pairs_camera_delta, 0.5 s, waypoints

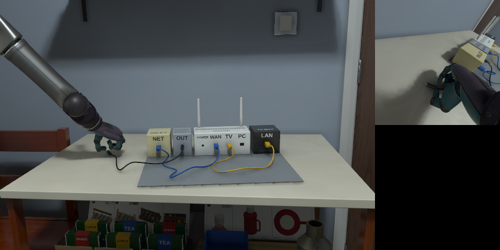R -276 92 1266, -12 85 51, 90 -12 42, 10, tips 18 29 106, 18 65 108, 7 43 74, -10 40 66, -21 39 60. Base. Camera 386, -3 -97 -23

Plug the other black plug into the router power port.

position x=-4 y=+20 z=+16 rotation rx=+0.4 ry=+0.1 rz=-0.6 thumb thumb_x=+0 thumb_y=+0 thumb_z=+0 index index_x=+0 index_y=+0 index_z=+0 middle middle_x=+0 middle_y=+0 middle_z=-1 ring ring_x=+0 ring_y=+0 ring_z=-1 little little_x=+0 little_y=+0 little_z=+0 | base forward=+0 left=+0 turn_left=+0.0
